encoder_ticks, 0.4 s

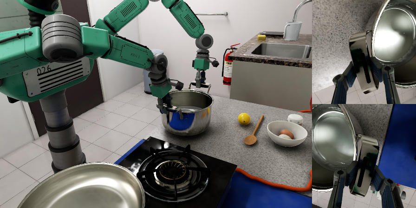R joints 110 -21 59 69 -56 -49 82, 459 218 173, 7 24 -97, -8 -97 -24, 22. L joints 137 27 -18 92 9 -44 -43, 485 520 172, 3 -25 -97, -8 -97 24, 22. Torso joints 317. Base. Camera 900 -536 621, -49 75 -44, 85 52 -5
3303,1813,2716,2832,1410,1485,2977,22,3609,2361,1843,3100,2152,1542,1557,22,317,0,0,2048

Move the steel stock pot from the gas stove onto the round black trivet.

3297,1812,2710,2832,1409,1497,2976,0,3596,2365,1849,3091,2153,1542,1557,12,318,0,0,2048
